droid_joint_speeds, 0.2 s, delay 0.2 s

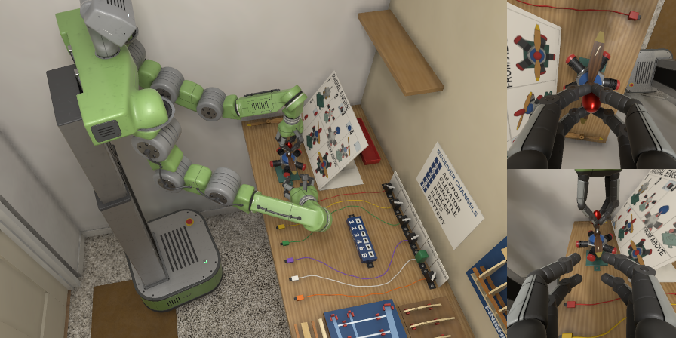R joints 42 8 68 14 124 -153 50, 517 -306 1001, 20 86 -47, 97 -23 0, 30, tips 18 -23 147, 18 23 147, -18 23 147, -18 -23 147. L joints -36 53 5 55 119 148 152, 572 -143 1000, 0 0 -100, -100 6 0, 0, tips 19 6 145, 18 -7 145, -18 -7 145, -18 8 145. Torso joints 743. Base. Camera 51 -987 2195, 24 54 -81, 91 -41 -1

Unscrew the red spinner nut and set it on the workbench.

[-0.13, -0.16, 0.06, 0.18, -0.11, 0.19, -0.02, 0.76, 0.000, 0.000, 0.000, 0.000, 0.000, 0.000, 0.000, 0.000, 0.000, 0.000, 0.000, 0.000, 0.10, -0.45, 0.52, 0.05, -0.23, 0.27, -1.50, 1.00, 0.000, 0.000, 0.000, 0.000, 0.000, 0.000, 0.000, 0.000, 0.000, 0.000, -0.006, -0.002, 0.000, 0.000, 0.000, 0.00]
